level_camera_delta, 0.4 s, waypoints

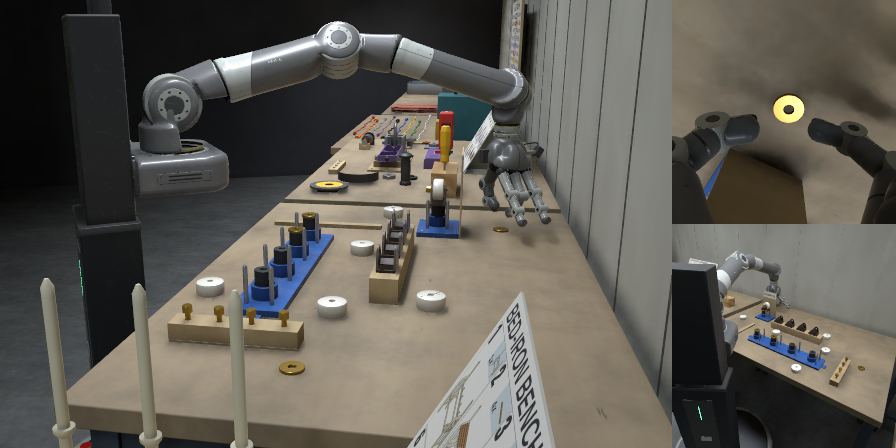R 385 401 1579, 0 100 0, 34 0 -94, 42, tips 0 -34 158, 30 125 157, 0 31 160, -30 125 157. Base. Camera 443, 0 26 97, 100 1 0

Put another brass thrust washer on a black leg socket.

R498531493500500500501t500500500i500500501m500501499r500500500 B500500500
